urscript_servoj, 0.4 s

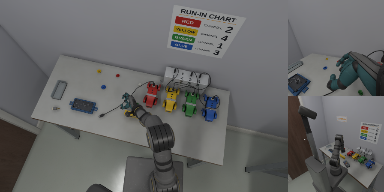R joints -16 29 4 129 -31 -44 74, 465 259 156, 7 80 -59, 100 -3 7, 17, tips 13 19 90, 14 60 92, 5 36 62. Torso joints 591. Base. Camera 61 87 1245, 38 4 -92, 10 -100 0
servoj([-0.2786, 0.5063, 0.0671, 2.2464, -0.5429, -0.7622, 1.2847])
rq_move(203)
set_thumb([0.013, 0.019, 0.090])
set_index([0.014, 0.060, 0.092])
set_middle([0.005, 0.036, 0.062])
set_torso([0.591])
set_base([0.000, 0.000, 0.0000])

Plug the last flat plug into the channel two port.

servoj([-0.3577, 0.7093, 0.1410, 2.0167, -0.7647, -0.6106, 1.2684])
rq_move(202)
set_index([0.014, 0.059, 0.092])
set_base([0.000, 0.000, 0.0001])
